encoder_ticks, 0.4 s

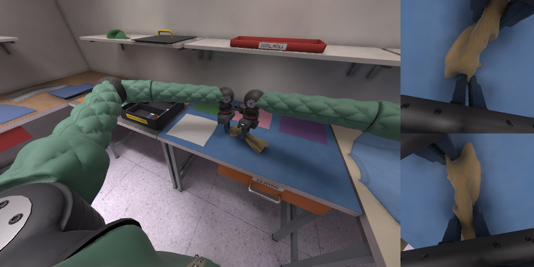R joints 93 25 -98 104 90 -83 10, 719 39 792, 0 0 -100, 93 -37 0, 21. L joints 88 45 -95 108 91 -75 -40, 748 137 774, 1 -19 -98, -98 21 -5, 7. Torso joints 502. Base. Camera 141 36 1269, 69 31 -66, 41 -91 0
3102,2336,934,3233,3071,1106,2164,21,3054,2562,967,3276,3086,1200,1589,7,502,0,0,2048

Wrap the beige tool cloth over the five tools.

3102,2336,934,3233,3071,1106,2164,12,3054,2562,967,3276,3086,1200,1589,8,502,0,0,2048
